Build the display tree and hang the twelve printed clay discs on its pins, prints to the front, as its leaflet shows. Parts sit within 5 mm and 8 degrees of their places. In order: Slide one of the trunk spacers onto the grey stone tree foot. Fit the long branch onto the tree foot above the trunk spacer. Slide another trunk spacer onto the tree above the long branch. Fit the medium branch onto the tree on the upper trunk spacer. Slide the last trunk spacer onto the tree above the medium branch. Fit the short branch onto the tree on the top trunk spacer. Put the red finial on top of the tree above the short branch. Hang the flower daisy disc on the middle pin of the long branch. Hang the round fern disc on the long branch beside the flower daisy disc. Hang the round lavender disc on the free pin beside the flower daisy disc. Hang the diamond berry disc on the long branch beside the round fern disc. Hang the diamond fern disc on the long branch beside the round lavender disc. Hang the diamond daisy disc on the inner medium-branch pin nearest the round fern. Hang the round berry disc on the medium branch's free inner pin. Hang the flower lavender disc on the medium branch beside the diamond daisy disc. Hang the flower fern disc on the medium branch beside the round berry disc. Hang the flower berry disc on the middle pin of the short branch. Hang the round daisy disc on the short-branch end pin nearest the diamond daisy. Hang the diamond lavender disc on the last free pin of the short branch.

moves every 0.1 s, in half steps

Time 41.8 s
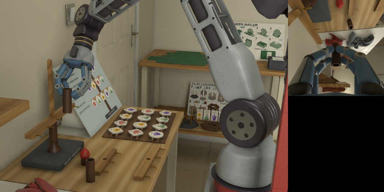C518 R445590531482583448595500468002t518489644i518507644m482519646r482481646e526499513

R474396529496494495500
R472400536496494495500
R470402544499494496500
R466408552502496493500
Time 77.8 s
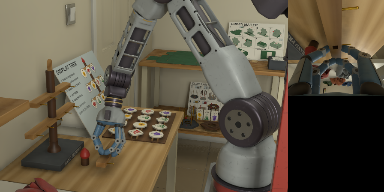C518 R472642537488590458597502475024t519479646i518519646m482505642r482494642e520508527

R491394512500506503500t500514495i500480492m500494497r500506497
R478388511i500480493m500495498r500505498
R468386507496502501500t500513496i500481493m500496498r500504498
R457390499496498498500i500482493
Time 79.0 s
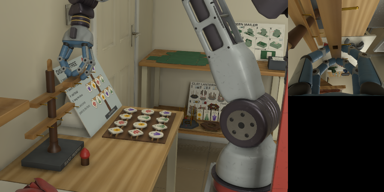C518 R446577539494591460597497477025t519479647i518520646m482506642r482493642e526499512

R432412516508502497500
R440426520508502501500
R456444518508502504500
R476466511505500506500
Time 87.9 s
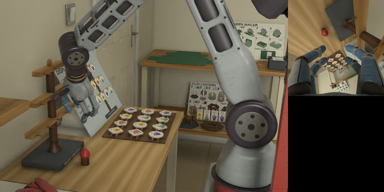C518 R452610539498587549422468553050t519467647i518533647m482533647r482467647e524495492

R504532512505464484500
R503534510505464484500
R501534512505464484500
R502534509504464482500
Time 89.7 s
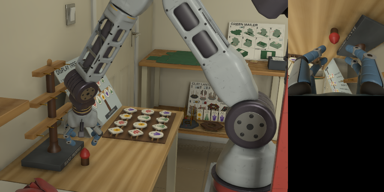C518 R453636544494587550401500488049t519467647i518533647m482532647r482467647e510504498

R504552499t500502500i500498500m500498500r500502500
R504556499t500505499i500493499m500493499r500507499
R503554500t500501500i500499500m500499500r500500501
R502542499t500504500i500496500m500496500r500503500
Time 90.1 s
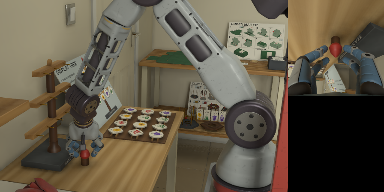C518 R454646544494587550401500488038t519472646i518526646m482526646r482473646e503510500

R502524499t500506500i500496500m500496500r500504500
Rt500506500r500505500
Rt500504500i500496500m500496500r500504500
Rt500504500i500496500m500496500r500504500
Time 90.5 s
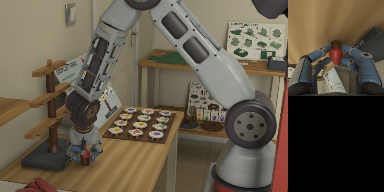C518 R454650544494587550401500488028t519478646i518522646m482522646r482477646e501512501

R500500500i500496500m500496500r500504500
Rt500501500i500498500m500498500r500502500
Rt500504499i500493498m500494498r500506498
Rt500505499i500492498m500493498r500507498
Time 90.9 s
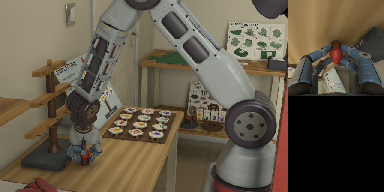C518 R454649544494587550401500488024t519480646i518520646m482518646r482481646e501512501

Rt500506498i500492498m500493498r500507498
Rt500506498i500492498
Rt500507498m500497499r500503499
hold
Ri500491497m500499500r500501500
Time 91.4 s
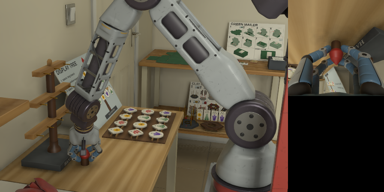C518 R454650544494587550401500488022t519482646i518519646m482510644r482489644e501512501

hold
R500498500
R500488500
R500472500501500502500
R501448502502500503500
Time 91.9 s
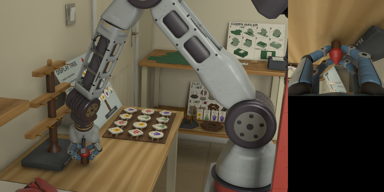C518 R454647544494586550401500488022t519482646i518519646m482510644r482489644e503510500

R505422504505500506500
R508402504509500506500
R509394506512502503500
R506392505511502502500
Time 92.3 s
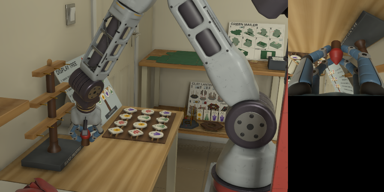C518 R455629545491583555401497488022t519482646i518519646m482510644r482489644e515501496

R504390505511502502500
R498388504512504499500
R494390505510506500500
R489390506507506500500
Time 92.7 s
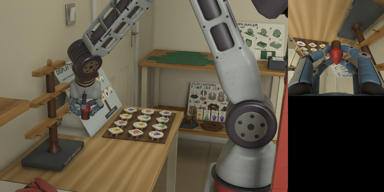C518 R455606546492579561401497490022t519482646i518519646m482510644r482489644e528493492

R486390508506506498500
R479390508503508498500
R476390511500508497500
R468394514498508497500
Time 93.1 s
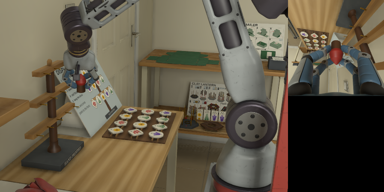C518 R451584548495578563400498495022t519482646i518519646m482510644r482489644e535490490

R462396516493508498500
R451404518490508497500
R441408521488506497500
R427428529485504496500
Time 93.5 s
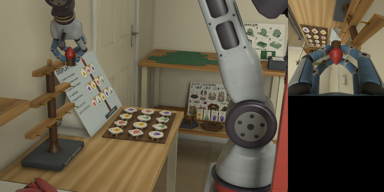C518 R441564551500582557400500500022t519482646i518519646m482510644r482489644e531492492

R419448535484502499500
R423472534488500501500
R439488525494500502500
R462498516
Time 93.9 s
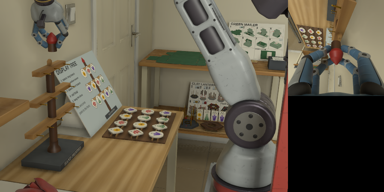C518 R427557557501587549400501501022t519482646i518519646m482510644r482489644e517500498

R483502507
R497500502501500502500
R500500500501500502500
R500500500
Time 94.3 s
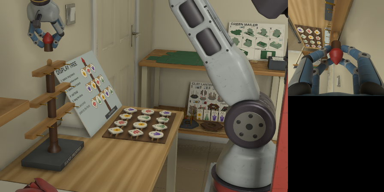C518 R424557558500587550400500501022t519482646i518519646m482510644r482489644e515501499

hold
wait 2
R501510502
R503522500
R503530500
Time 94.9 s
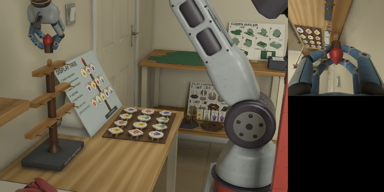C518 R425559558500587550400500501022t519482646i518519646m482510644r482489644e515501499

R502528499498500501500
R500526500
R500524500
R500524500
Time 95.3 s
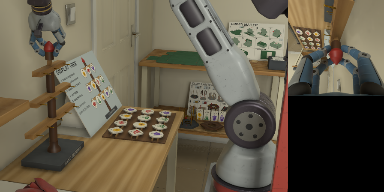C518 R425564558500587549400499501022t519482646i518519646m482510644r482489644e515501499

R500524500
R500524500
R500522500t500504499i500493498
R500514500t500501500i500498500
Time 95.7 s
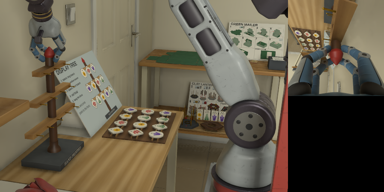C518 R425569558500587549400499501022t519482646i518519646m482510644r482489644e515501499

Rt500499500i500501500
Rm500501500r500499500
Rt500499500i500501500m500502500r500498500
Rt500499500i500501500
Rt500497500i500503500m500504500r500496500
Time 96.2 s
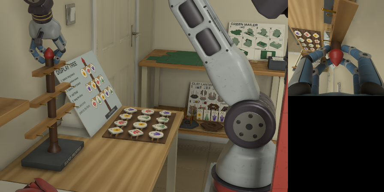C518 R425570558500587549400499501026t519480647i518522647m482512644r482487644e514501499

Rt500494500i500506500m500510501r500490501
Rt500491500i500509500m500515502r500486502
Rt500492500i500508500m500515502r500486502
Ri500504500
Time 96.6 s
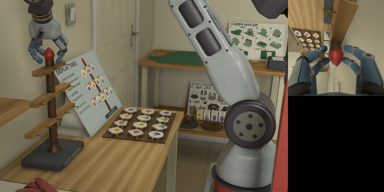C518 R425570558500587549400499501044t519470647i518530647m482527646r482473646e514501499

Rm500506501r500495501
hold
hold
R501486484r500499500
R501468467
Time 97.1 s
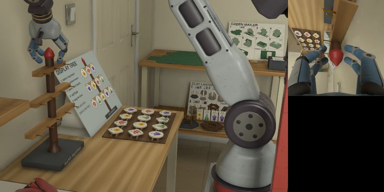C518 R425569557500587549400500501046t519469647i518531647m482531647r482470647e515501499

R504450448501496504500
R509448438499494506500
R532462432496490505500
R554490435493490500500
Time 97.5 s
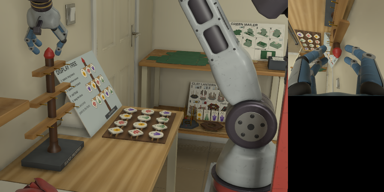C518 R427560545495587549400496497046t519469647i518531647m482531647r482469647e522496493

R576526459489494498500
R585558487485500493500
R585576514484506492500
R580580528485510493500
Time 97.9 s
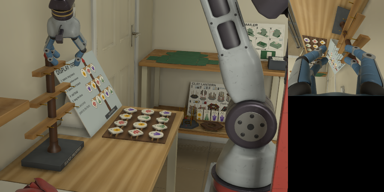C518 R444569541497591541400499496046t519469647i518531647m482531647r482469647e535491491

R574582540484514495500
R570582545484516495500
R567586550485518496500
R565586551485520496500
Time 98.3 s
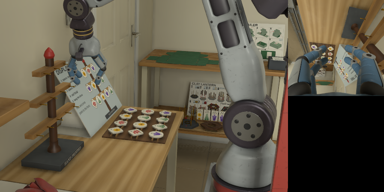C518 R458586549504595531400502507046t519469647i518531647m482531647r482469647e537491496

R565586551485522496500
R564586550485522496500
R563584545488522497500
R559580539489520496500
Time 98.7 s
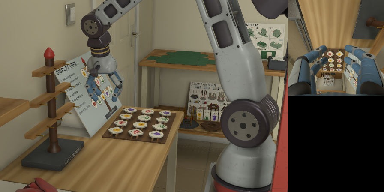C518 R472604559510597520403506522046t519469647i518531647m482531647r482469647e534493504

R549564526491514494500
R536544515494510495500
R520520507
R507508502499502498500
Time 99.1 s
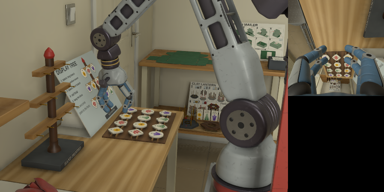C518 R480614562515598514405510529046t519469647i518531647m482531647r482469647e532495509

hold
hold
hold
B500498501
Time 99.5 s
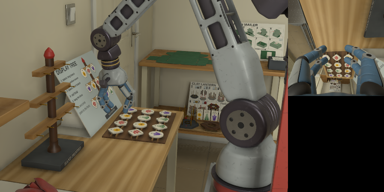C518 R480614562515598514405510529046t519469647i518531647m482531647r482469647e532495509

B500494504
B500487508
B501479513
B501471518
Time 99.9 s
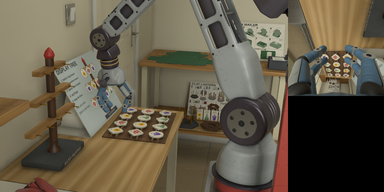C518 R478614564514598514404510526046t519469647i518531647m482531647r482469647e532495511

B500463522
B499457526
B499450529
B498445533
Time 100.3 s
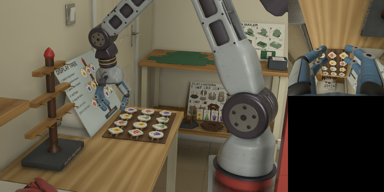C518 R476614569513598515402510519046t519469647i518531647m482531647r482469647e533495520

B496439536
B495435539
B493431541
B490428543
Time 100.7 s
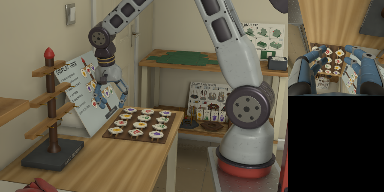C518 R474614576512598517401510508046t519469647i518531647m482531647r482469647e536495533

B487426544
B484425545
B482425545
B480426545
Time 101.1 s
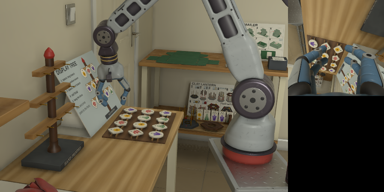C518 R475614583509598518401510495046t519469647i518531647m482531647r482469647e541495548

B478427544
B476430543
B475433542
B475438540
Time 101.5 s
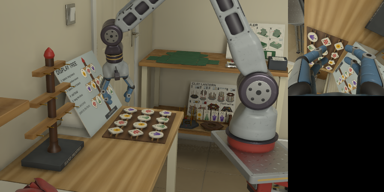C518 R479614589507598519402510483046t519469647i518531647m482531647r482469647e548495563

B475443538
B475448534
B476454531
B478460528
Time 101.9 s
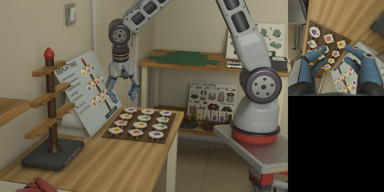C518 R483614593505598520404510474046t519469647i518531647m482531647r482469647e555495575

B481466524
B484472520
B486479515
B490485511
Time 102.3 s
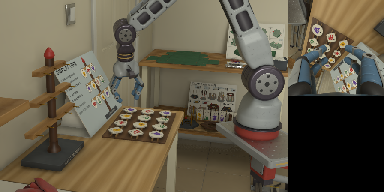C518 R487614595504598520405510469046t519469647i518531647m482531647r482469647e560495581

B495491506
hold
hold
hold
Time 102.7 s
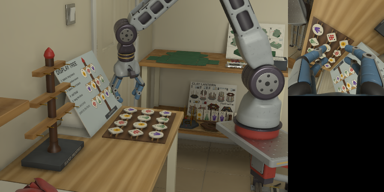C518 R487614596504598520406510468046t519469647i518531647m482531647r482469647e560495583

hold
hold
R499508516499504498500t500497500i500503500m500503500r500497500
R498518531499508498500t500495500i500505500m500505500r500495500
R496530555494516499500
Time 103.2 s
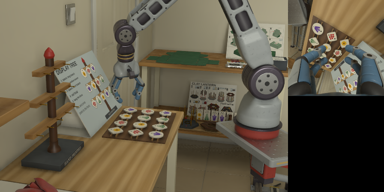C518 R487615599505598519405511471050t519466647i518533647m482533647r482467647e559496584

R495536574491522502500
R494546589490528503500
R495548594491530504500
R495550598490532507500
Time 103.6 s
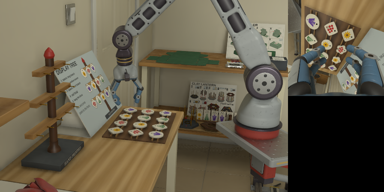C518 R486624615507599512401508488055t519464647i518535647m482535647r482464647e552500593

R497548600492532509500
R495550598492530509500
R496550595493530510500
R495554588493528510500
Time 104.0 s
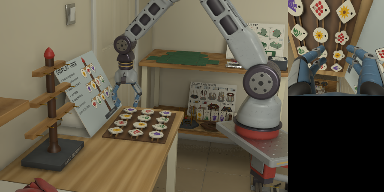C518 R485634634503600504400502510055t519464647i518535647m482535647r482464647e547506606

R497552577493524508500
R498550551495516504500
R500538530498508501500
R498522511
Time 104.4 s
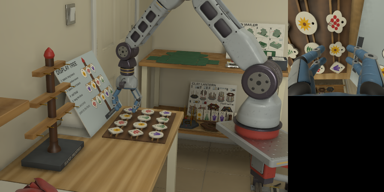C518 R484644646500600500402500522055t519464647i518535647m482535647r482464647e543513615

R500508503
R500500500500500500500
hold
R500500500
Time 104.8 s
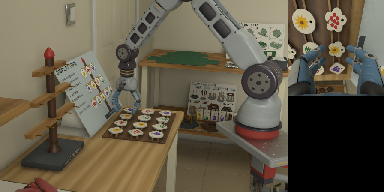C518 R484645646500600500402500522055t519464647i518535647m482535647r482464647e542514616

hold
hold
R500514500t500502500i500498500m500498500r500502500
R502528499t500506499i500492499m500492499r500508499
R502538499t500503500i500497500m500497500r500503500
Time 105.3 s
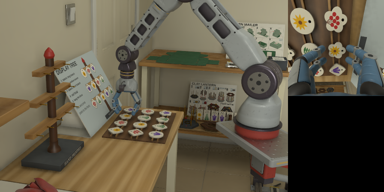C518 R484648646500600500402500522050t519467646i518533647m482533646r482467646e541515617

R502534499t500504500i500496500m500496500r500504500
R500522500499500498500t500504500i500496500m500496500r500504500
Rt500505500i500495500
R500502500t500505500i500495500m500495500r500505500
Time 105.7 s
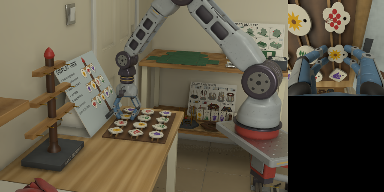C518 R484652646501600499402501522040t519472646i518528646m482528646r482472646e539518618

R500500500t500505500i500495500m500496500r500504500
Rt500501500i500498500m500498500r500501500
Rt500504498i500493498m500493498r500506498
Rt500508498i500488497m500488497r500512497
Rt500509497i500486496m500487496r500513496
hold
R499490498501500502500
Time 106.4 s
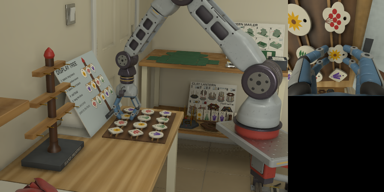C518 R484652646501600499402501522035t519474646i518526646m482526646r482474646e539518618

R499470496502500503500t499508498r500512497
R495452484503500510500
R486442461505500521500
R480444440509500528500
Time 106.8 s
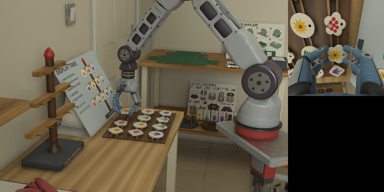C518 R483644643493600502403493522035t519474646i518526646m482526646r482474646e544511613

R479454431511502534500
R476466428509504538500
R476472423507504540500
R475476419507504540500
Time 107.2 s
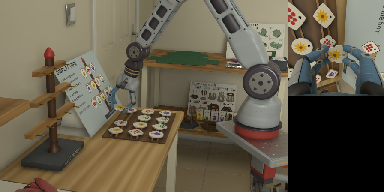C518 R477636628468594509408467523035t519474646i518525646m482526646r482474646e552502602

R475478416510502540500
R475480412510502540500
R475482406510500540500
R473484403510498540500
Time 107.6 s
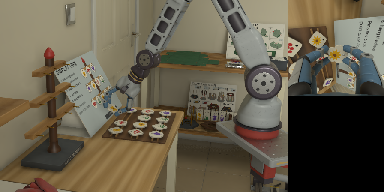C518 R472632611444581516421442521035t519474646i518525646m482526646r482474646e554499592

R473486403511498539500
R473488406511496539500
R473490406511496539500
R471492410510496540500
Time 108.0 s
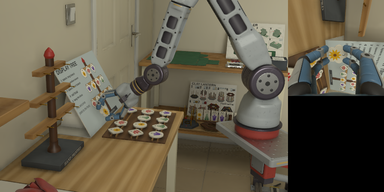C518 R466629592424562521440422514035t519474646i518525646m482525646r482474646e548502580

R469492411511496539500
R468492417511496539500
R468494419511496539500
R467496425510498540500
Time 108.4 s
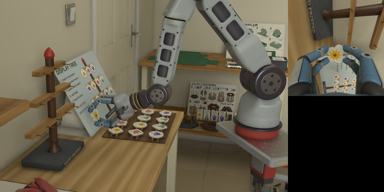C518 R459626575410538522462408506035t519474646i518525646m482525646r482474646e538511567

R465496429510498540500
R461496434508498541500
R455498436507500540500
R454502447504500532500
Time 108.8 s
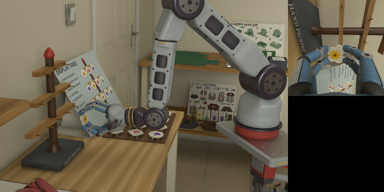C518 R451625562403511523489401500035t519474646i518525646m482525646r482474646e528525553

R455502463499500523500
R468502484500500513500
R484502492499500506500
hold
